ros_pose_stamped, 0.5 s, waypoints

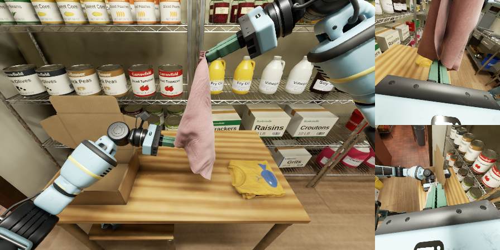R 499 -57 1373, 23 84 -50, 96 -12 25, 2. L 512 29 1077, 1 -98 -21, -100 0 -2, 2. Base. Head 0 36. Camera 125 0 1440, 81 0 -59, 0 -100 0
right_pose: {position: {x: 0.4990, y: -0.0574, z: 1.3729}, orientation: {x: -0.605, y: -0.618, z: -0.438, w: 0.244}}
right_gripper: {position: 0.0020}
left_pose: {position: {x: 0.5121, y: 0.0294, z: 1.0766}, orientation: {x: 0.545, y: -0.554, z: 0.452, w: 0.439}}
left_gripper: {position: 0.0018}
base: {forward: 0.0000, left: 0.0000, turn_left: 0.000}
head: {pan: 0.001, tilt: 0.629}

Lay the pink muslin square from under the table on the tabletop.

right_pose: {position: {x: 0.5030, y: -0.0612, z: 1.3637}, orientation: {x: -0.513, y: -0.726, z: -0.424, w: 0.170}}
right_gripper: {position: 0.0006}
left_pose: {position: {x: 0.5127, y: 0.0498, z: 1.0834}, orientation: {x: 0.565, y: -0.577, z: 0.429, w: 0.405}}
left_gripper: {position: 0.0000}
base: {forward: 0.0003, left: -0.0005, turn_left: 0.000}
head: {pan: 0.001, tilt: 0.631}
